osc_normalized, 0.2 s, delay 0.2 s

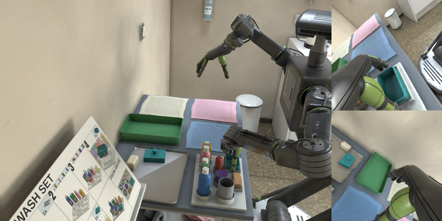R 426 27 342, 0 0 -100, 100 0 0, 96, tips 15 -12 123, 21 106 124, 4 106 125, -13 107 122, -28 104 102. L 314 213 49, -2 -6 -100, -1 100 -6, 94, tips 15 8 124, 24 -101 125, 6 -102 125, -10 -41 65, -21 -39 59. Base. Camera 422 1255 818, 15 -87 -47, -99 -17 1

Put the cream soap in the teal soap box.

[0.000, 0.000, 0.000, 0.000, 0.000, 0.000, -1.00, 0.000, 0.000, 0.000, 0.000, 0.000, 0.000, 0.000, 0.000, 0.000, 0.000, 0.000, 0.000, 0.000, 0.000, 0.000, -0.002, 0.005, 0.109, 0.000, 0.000, 0.000, -0.95, 0.000, 0.000, 0.000, 0.000, 0.000, 0.000, 0.000, 0.000, 0.000, 0.000, 0.000, 0.000, 0.000, 0.000, 0.000, 0.000, 0.000, 0.000]
